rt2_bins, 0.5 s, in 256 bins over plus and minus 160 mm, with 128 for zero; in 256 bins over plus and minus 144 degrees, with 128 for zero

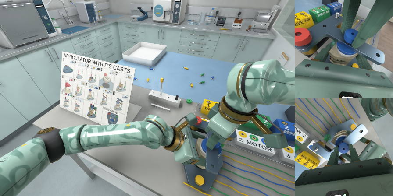R 332 -200 169, -1 0 -100, -61 80 1, 31. L 335 -192 106, -1 -86 -51, -100 1 0, 77. Base. Head 0 42. Camera 138 0 515, 74 0 -67, 0 -100 0

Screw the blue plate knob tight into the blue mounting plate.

0 127 128 128 128 128 71 202 128 128 128 128 128 128 99 128 128 128 128 128
